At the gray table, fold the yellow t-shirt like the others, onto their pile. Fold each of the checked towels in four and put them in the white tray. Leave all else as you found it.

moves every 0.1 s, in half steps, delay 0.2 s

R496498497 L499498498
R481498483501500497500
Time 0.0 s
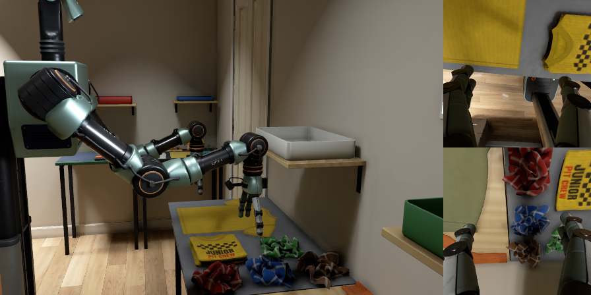C510 R522607534500600500475500597126t500425646i512574647m488574647e449565506 L473611641500600500525500403126t500575645i512426647m488426647e401578621

R455500457503500492500
R433500439503500488500
R440498444503500488500
R468498471
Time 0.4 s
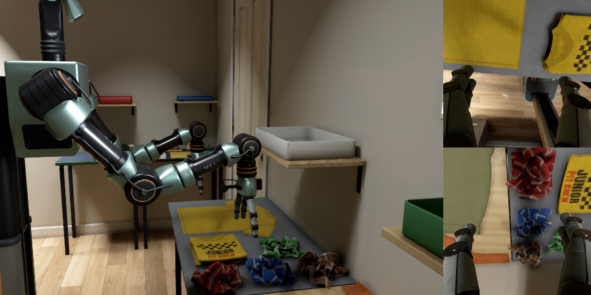C510 R517607528504600501475500597126t500425646i512574647m488574647e444570505 L474611641500600500525500403126t500575645i512426647m488426647e401578621

R491500491 L497498499
hold
hold
hold
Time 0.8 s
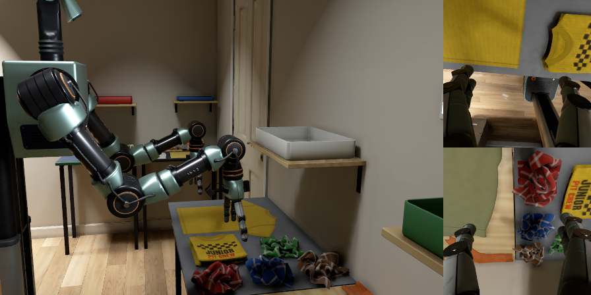C510 R510607523508600502475500597126t500425646i512574647m488574647e434577502 L473610641500600500525500403126t500575645i512426647m488426647e401578621

hold
hold
R496496497
R496496497
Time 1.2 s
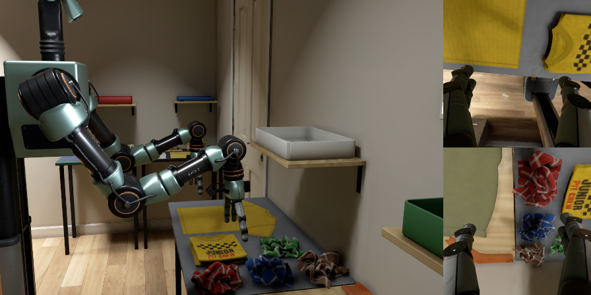C510 R511607523508600502475500597126t500425646i512574647m488574647e434577502 L473611641500600500525500403126t500575645i512426647m488426647e401578621

hold
hold
hold
B501503500
B504511499
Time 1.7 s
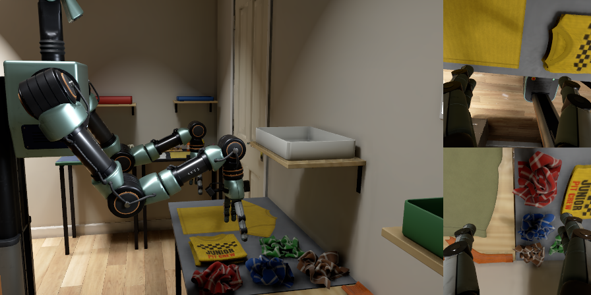C510 R510607523508600502475500597126t500425646i512574647m488574647e434577502 L473611641500600500525500403126t500575645i512426647m488426647e401578621

B509523499
B514534498
B518544497
B522553497
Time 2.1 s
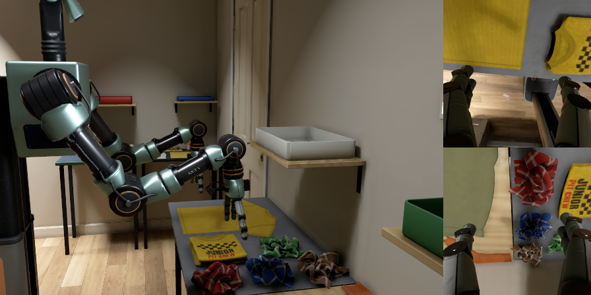C510 R511607528508600503476499597126t500425646i512574647m488574647e435577506 L474610646500600501525501403126t500575645i512426647m488426647e401578625

B524559497
B525562496
B525562496
R496496497 B525561496
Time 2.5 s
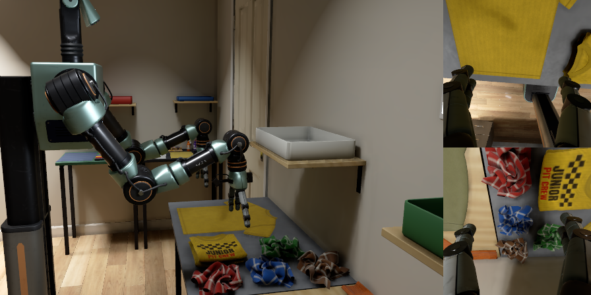C510 R515607552508600502476500597126t500425646i512574647m488574647e438577528 L479611670500600500524500403126t500575645i512426647m488426647e405578647

B524558497
B522554497
B518546497
B515538498
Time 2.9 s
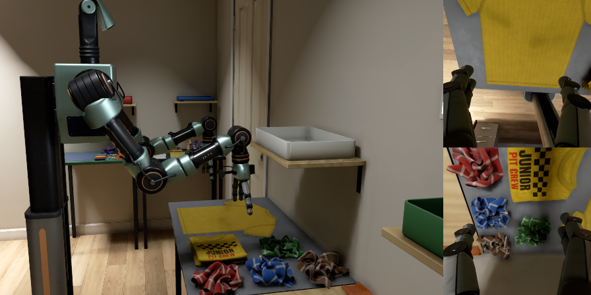C510 R518607577508600502477500597126t500425646i512574647m488574647e441577555 L484611696500600500523500403126t500575645i512426647m488426647e410578674

B510526499
B506514499
hold
B500501500
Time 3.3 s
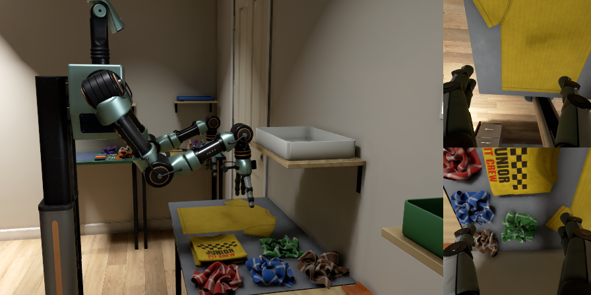C510 R521607593508600501478500598126t500425646i512574647m488574647e444577572 L487611712500600499522499402126t500575645i512426647m488426647e414578691

B500501500
B501503500
B502504500
B502506500
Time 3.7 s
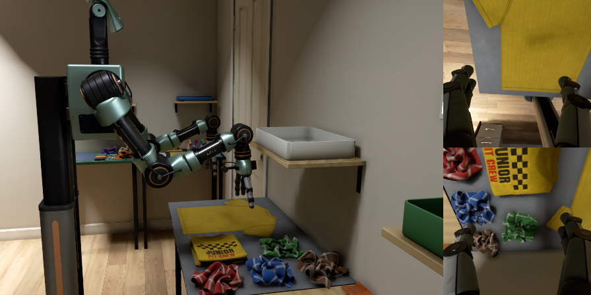C510 R521607591508600502478500598126t500425646i512574647m488574647e444577573 L487610710500600500522500402126t500575645i512426647m488426647e414578693

B503506499
B503507499
B503507500
B503508500
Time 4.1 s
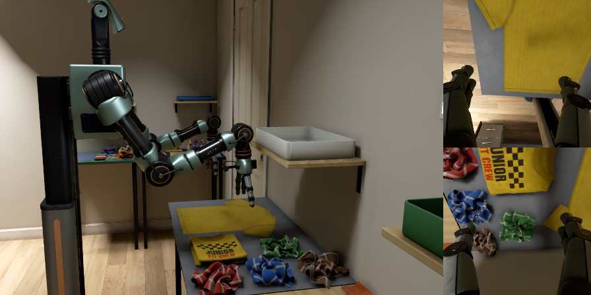C510 R521607595508600502478500598126t500425646i512574647m488574647e444577575 L488611714500600500522500402126t500575645i512426647m488426647e414578695

B503508499
B504509499
B504509500
L499498498 B504510500
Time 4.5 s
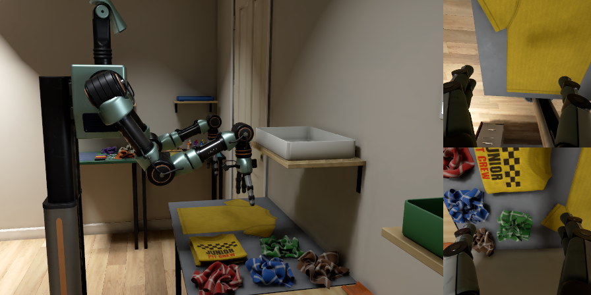C510 R522607598508600502478500598126t500425646i512574647m488574647e445577579 L488611717500600500522500402126t500575645i512426647m488426647e415578698

B504510499
B504510499
B504511499
B504511500
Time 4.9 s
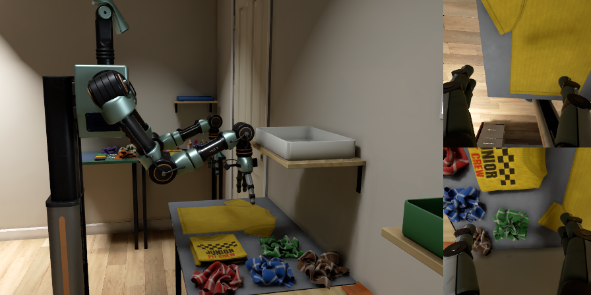C510 R523607602508600502479500598126t500425646i512574647m488574647e446577583 L490611721500600500522500402126t500575645i512426647m488426647e416578703

B504510499
B504509499
B504510499
B504510500
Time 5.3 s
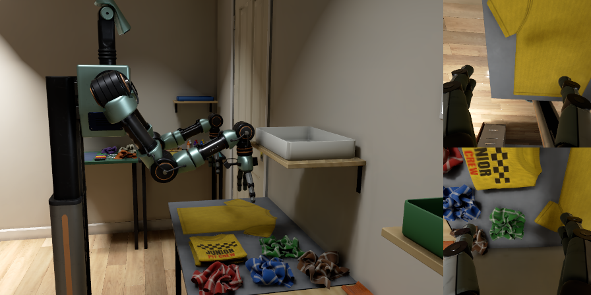C510 R523606606508600502479500598126t500425646i512574647m488574647e446577587 L490611726500600500521500402126t500575645i512426647m488426647e417578707

B504509500
B503508500
B503507499
B502507499
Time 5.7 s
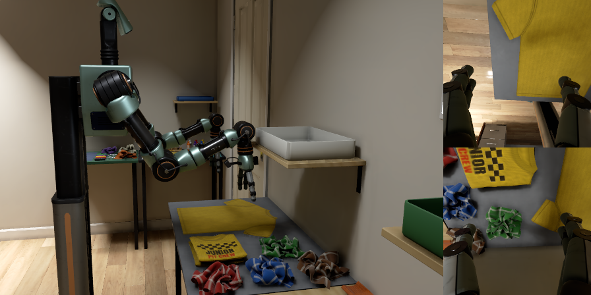C510 R524607610508600502479500598126t500425646i512574647m488574647e447577591 L491611730500600500521500402126t500575645i512426647m488426647e418578711

B502506500
B502505500
B502504500
hold
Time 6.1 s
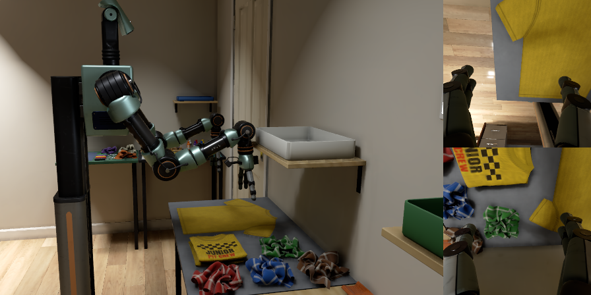C510 R524607613508600502479500598126t500425646i512574647m488574647e447577594 L492611732500600500521500402126t500575645i512426647m488426647e418578714

B501502500
hold
hold
B500501500
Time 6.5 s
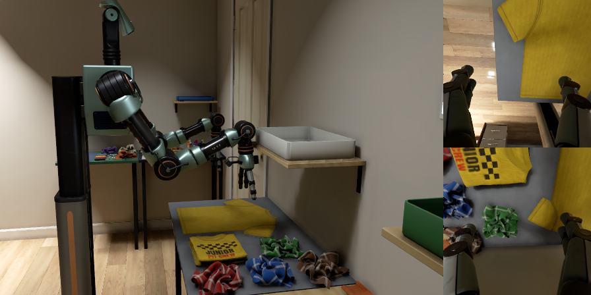C510 R525607614508600502479500598126t500425646i512574647m488574647e448577596 L492611733500600500521500402126t500575645i512426647m488426647e419578716

B501502500
B501503500
B501503500
B502504499
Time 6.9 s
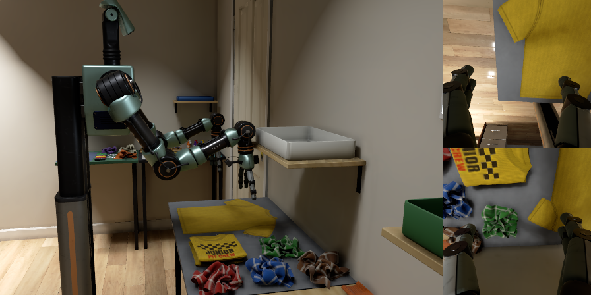C510 R525606614508600502479500598126t500425646i512574647m488574647e448577596 L492610734500600500521500402126t500575645i512426647m488426647e419578716

B502505499
B502505500
B502505500
B502504500
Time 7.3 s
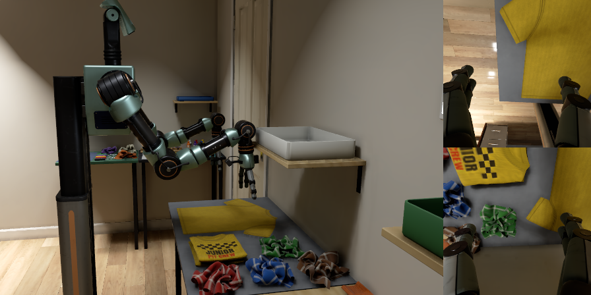C510 R525607616508600502479500598126t500425646i512574647m488574647e448577598 L493611736500600500521500402126t500575645i512426647m488426647e419578718

B501504500
B501503500
B501503500
hold
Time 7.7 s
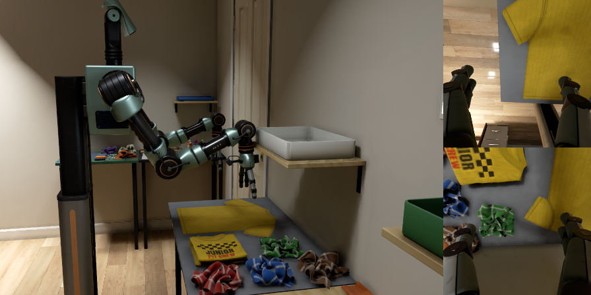C510 R525607618508600502479500598126t500425646i512574647m488574647e448577600 L493611738500600500521500402126t500575645i512426647m488426647e419578720

hold
hold
hold
R499498498500500500500
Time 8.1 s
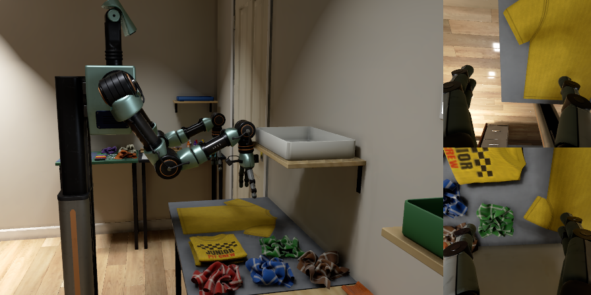C510 R525607619508600502479500598126t500425646i512574647m488574647e448577601 L493611738500600500521500402126t500575645i512426647m488426647e420578721

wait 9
R499498498500500500500
hold
hold
R497498499
hold
R497502499 L499502498
R497514499e504514498 L497514499e504516498
R498532496e504532498 L497530499e502534499
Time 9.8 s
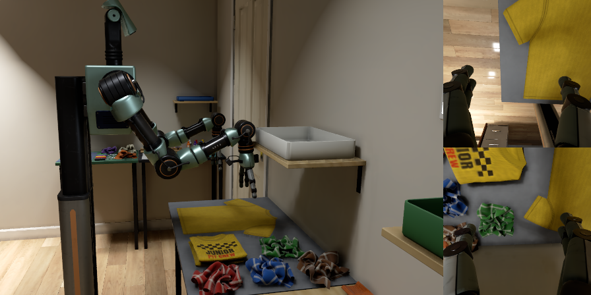C510 R525606619509600502479500598126t500425646i512574647m488574647e448577601 L493611738500600500521500402126t500575645i512426647m488426647e420578721

R498546496e504544498 L497544499e502544499
R498560496e498546496 L501554497e501546497
R504556498e499544498 L505552497e501544497
R502548499e502542499 L504542498e502542499
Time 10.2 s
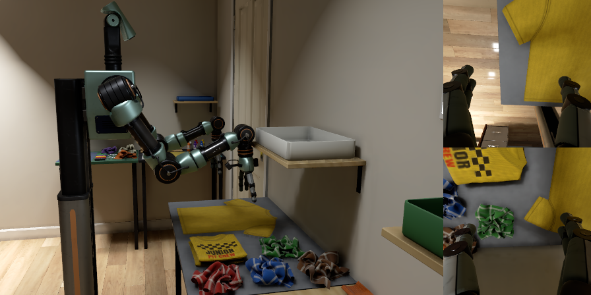C510 R525612619509600502479500598126t500425646i512574647m488574647e448583601 L492616738500600500521500402126t500575645i512426647m488426647e419583720

R502542499e503542501 L502540499e501542502
R501538497e502542499 L502538499e501542502
R501528497e505540502 L499528498e504540503
L499510498
